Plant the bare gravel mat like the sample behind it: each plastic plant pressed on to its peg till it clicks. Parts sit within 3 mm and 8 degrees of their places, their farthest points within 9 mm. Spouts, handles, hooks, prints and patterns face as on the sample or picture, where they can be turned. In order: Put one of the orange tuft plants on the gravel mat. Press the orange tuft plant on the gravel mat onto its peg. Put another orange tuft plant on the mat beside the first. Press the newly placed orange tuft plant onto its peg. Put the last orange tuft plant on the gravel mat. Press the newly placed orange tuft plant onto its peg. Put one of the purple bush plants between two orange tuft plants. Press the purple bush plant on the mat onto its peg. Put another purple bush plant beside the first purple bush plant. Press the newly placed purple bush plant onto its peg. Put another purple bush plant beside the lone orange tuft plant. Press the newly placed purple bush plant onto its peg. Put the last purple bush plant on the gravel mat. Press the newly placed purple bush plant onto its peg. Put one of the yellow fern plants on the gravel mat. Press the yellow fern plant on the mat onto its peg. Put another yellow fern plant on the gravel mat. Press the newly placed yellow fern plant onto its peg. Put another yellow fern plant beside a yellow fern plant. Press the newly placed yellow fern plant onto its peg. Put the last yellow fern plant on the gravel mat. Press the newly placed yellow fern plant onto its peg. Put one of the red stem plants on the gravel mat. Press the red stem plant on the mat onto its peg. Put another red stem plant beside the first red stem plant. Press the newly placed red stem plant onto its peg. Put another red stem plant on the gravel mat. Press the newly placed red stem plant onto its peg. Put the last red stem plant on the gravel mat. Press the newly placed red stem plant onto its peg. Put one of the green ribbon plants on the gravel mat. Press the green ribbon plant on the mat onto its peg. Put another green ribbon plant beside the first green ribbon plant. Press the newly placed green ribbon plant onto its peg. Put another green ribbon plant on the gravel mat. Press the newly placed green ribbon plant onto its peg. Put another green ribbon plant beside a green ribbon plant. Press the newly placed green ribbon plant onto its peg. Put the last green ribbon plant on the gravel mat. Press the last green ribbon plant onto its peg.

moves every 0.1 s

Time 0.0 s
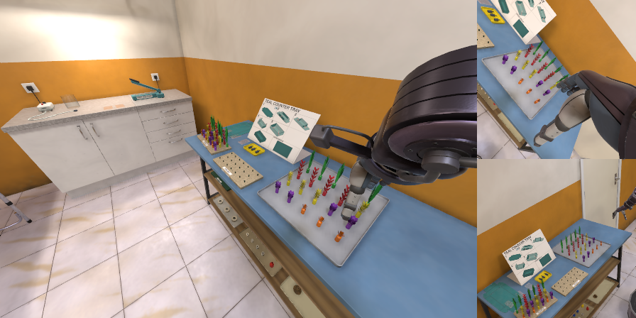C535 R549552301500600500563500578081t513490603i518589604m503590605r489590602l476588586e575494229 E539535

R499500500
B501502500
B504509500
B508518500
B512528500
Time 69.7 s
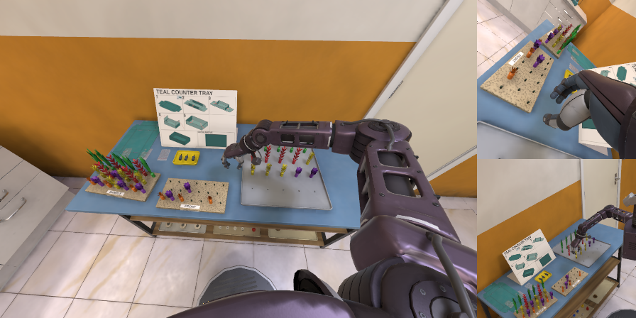C550 R496622347500600500403500523027t513519604i520559605m505559605r492534555l482533550e573560314 E488550

R558498510500502500500
R559499510500503500500
R559501510499503500500
R558503510499503499500
R558504511e522499479
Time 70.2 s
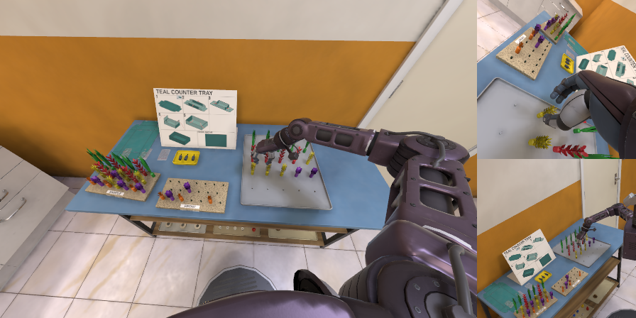C550 R525622353500600500404500527027t513519604i520559605m505559605r492534555l482533550e589561302 E488550

R558506510500502499500e519500480
R559507510500502500500e516501482
R558510510500503500500e512502486
R557513510
R552516509501502499500
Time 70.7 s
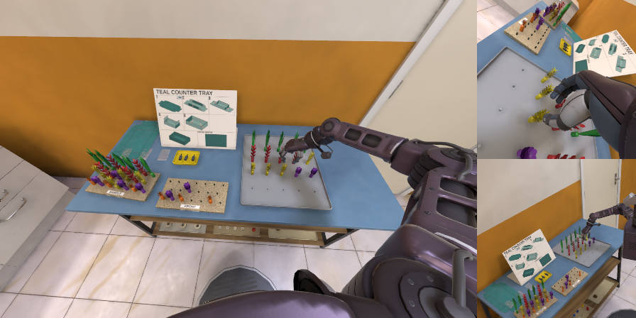C550 R554627358499600499405500531027t513519604i520559605m505559605r492534555l482533550e596562294 E488550

R544518508501502499500
R536520506
R525521504500501499500
R514520502
R506516501
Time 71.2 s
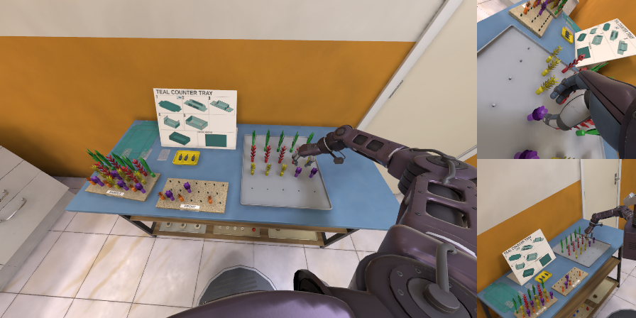C550 R568637360500600500405500532027t513519604i520559605m505559605r492534555l482533550e595567294 E488550

R502510500
hold
hold
hold
R499506499
R499514499
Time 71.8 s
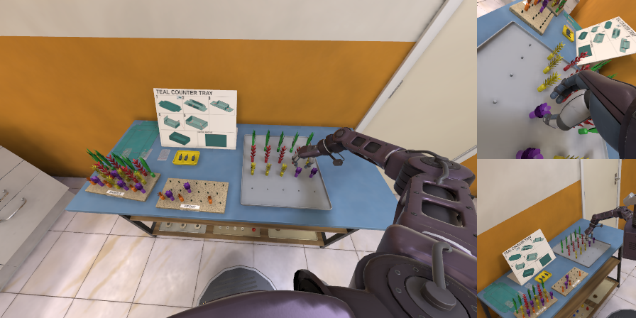C550 R568639360500600500405500533027t513519604i520559605m505559605r492534555l482533550e594569295 E488550

R499517498
R499515499t500505500i500496500m500495500
R499510499
R499506499m500495500
R499502499t500504500i500496500m500495500
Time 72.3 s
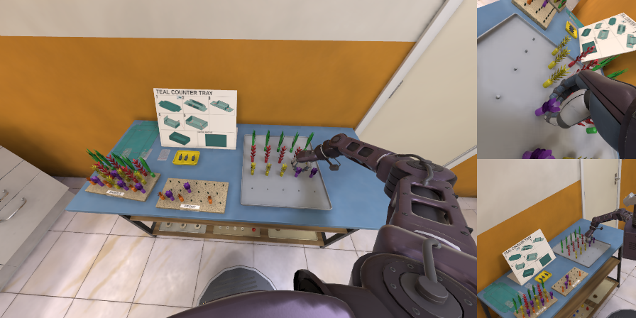C550 R568646360500600500405500533019t513523604i520555605m505555605r492534555l482533550e592573296 E488550

Ri500496500
Rt499503500
R499498499t500502499i500501500m500499499
R499490499t500508498i500499499m500497498r500500499l500500499
R499479499t501513496i499496498m500494497r500500497l501500498
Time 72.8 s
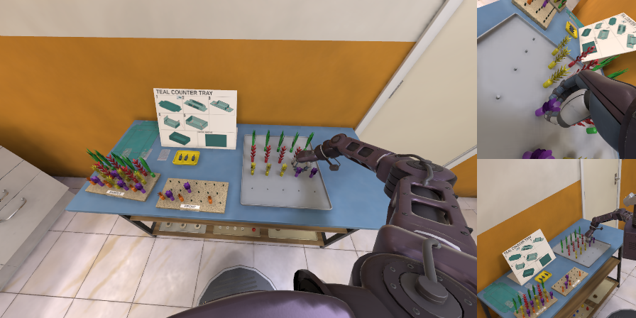C550 R568645360500600500405500533016t513525604i520554605m505553605r492534555l482533550e592572296 E488550

R499466499i499495498
R499456499i499494499m500493498l501500498e512476494
R498455498r500500498l500500498
R493459497r500500498l500500498
R480466493r500500498l500500498
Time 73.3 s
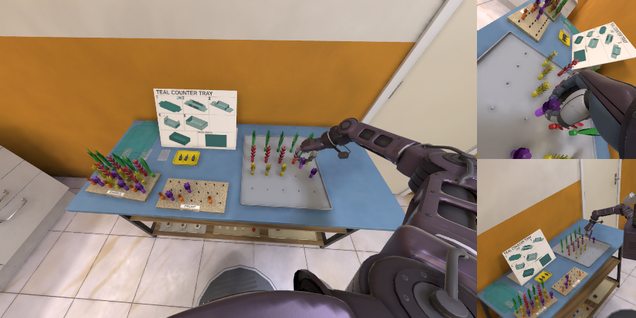C550 R567627360500600500405500533013t513526604i520553605m505552605r492534551l482533547e598563292 E488550

R466470490
R453476485r500500498l500501498
R444481482
R441487481e498493504
R440491481r499501498l500501499e494494509
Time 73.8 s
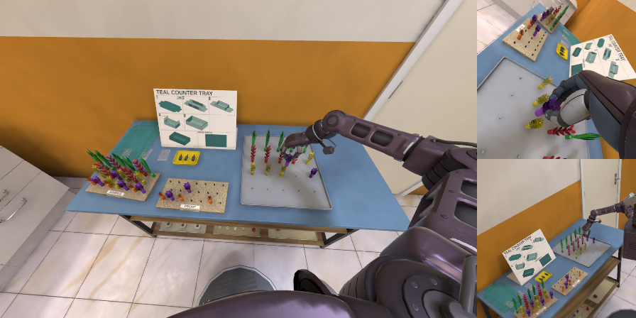C550 R546616353501600500405501533013t513526604i520553605m505552605r492534549l482534544e599558291 E488550

R439494480e489495515
R439496480e486500517
R438498480e482499521
R438500481
R439502480
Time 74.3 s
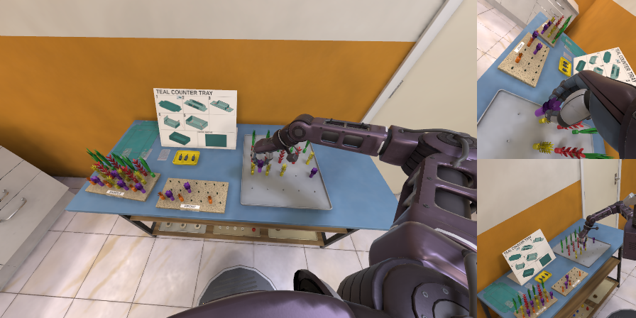C550 R517614344501600500405501532013t513526604i520553605m505552605r491535548l482534544e591556301 E488550

R439503480
R440505480
R440506480
R439508480
R439509481
